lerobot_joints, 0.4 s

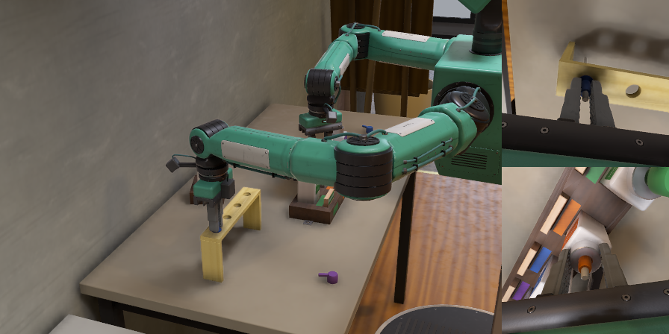R joints 93 8 -93 105 -88 87 138, 448 86 129, 0 0 -100, 67 75 0, 34. L joints 118 77 -123 96 -84 84 -159, 530 545 133, 0 0 -100, 6 -100 0, 11. Torso joints 574. Base. Camera -104 1645 867, 40 -81 -43, -90 -43 -3
{"right_j1.pos": 93.3, "right_j2.pos": 7.8, "right_j3.pos": -92.7, "right_j4.pos": 104.5, "right_j5.pos": -87.8, "right_j6.pos": 87.0, "right_j7.pos": 138.4, "right_grip.pos": 31, "left_j1.pos": 118.2, "left_j2.pos": 76.7, "left_j3.pos": -122.6, "left_j4.pos": 96.3, "left_j5.pos": -84.5, "left_j6.pos": 84.3, "left_j7.pos": -158.9, "left_grip.pos": 10, "t1.pos": 573.5, "forward.pos": 0.0, "left.pos": 0.0, "turn_left.pos": 0.0}

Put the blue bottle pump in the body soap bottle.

{"right_j1.pos": 93.3, "right_j2.pos": 7.8, "right_j3.pos": -92.8, "right_j4.pos": 104.6, "right_j5.pos": -87.7, "right_j6.pos": 87.1, "right_j7.pos": 139.6, "right_grip.pos": 48, "left_j1.pos": 119.2, "left_j2.pos": 76.7, "left_j3.pos": -121.6, "left_j4.pos": 96.2, "left_j5.pos": -84.1, "left_j6.pos": 86.1, "left_j7.pos": -158.9, "left_grip.pos": 0, "t1.pos": 573.4, "forward.pos": 0.0, "left.pos": -0.1, "turn_left.pos": 0.0}
